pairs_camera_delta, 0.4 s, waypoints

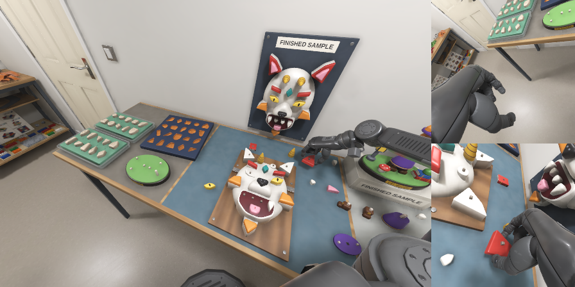R 407 69 661, -2 73 68, -73 -47 49, 20, tips 15 23 124, 15 72 125, 7 45 62, -10 43 56, -22 42 51. L -488 223 227, -1 74 68, 35 64 -69, 24, tips 15 -20 124, 15 -74 125, 6 -44 74, -10 -40 66, -21 -39 59. Base. Camera 549, 1 -74 -68

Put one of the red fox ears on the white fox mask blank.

R: position x=-79 y=-12 z=-50 rotation rx=-0.4 ry=+4.1 rz=+3.6 grip=-16 thumb thumb_x=+1 thumb_y=+13 thumb_z=-3 index index_x=+2 index_y=-12 index_z=-2 middle middle_x=+0 middle_y=+0 middle_z=+0 ring ring_x=+0 ring_y=+0 ring_z=+0 little little_x=+1 little_y=-1 little_z=+0 | L: position x=-1 y=+0 z=+0 rotation rx=+0.0 ry=+0.1 rz=-0.1 thumb thumb_x=+0 thumb_y=+0 thumb_z=+0 index index_x=+0 index_y=+0 index_z=+0 middle middle_x=+0 middle_y=+0 middle_z=+1 ring ring_x=+0 ring_y=+0 ring_z=-1 little little_x=+1 little_y=+0 little_z=+0
